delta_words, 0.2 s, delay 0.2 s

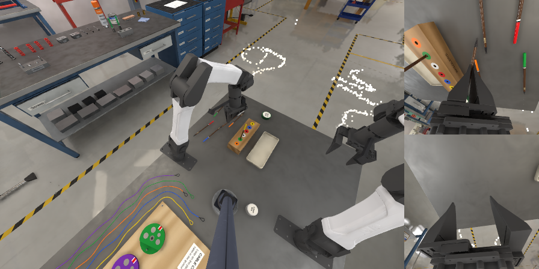R 560 517 220, -5 100 0, -80 -4 60, 75. L 138 568 453, 20 97 -16, -31 21 93, 5. Camera 632, 0 84 54, 100 0 0

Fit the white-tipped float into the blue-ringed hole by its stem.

R right 0 L right 35 up 24 near 7 tipaway 3 cw 9 tipright 13 close 5
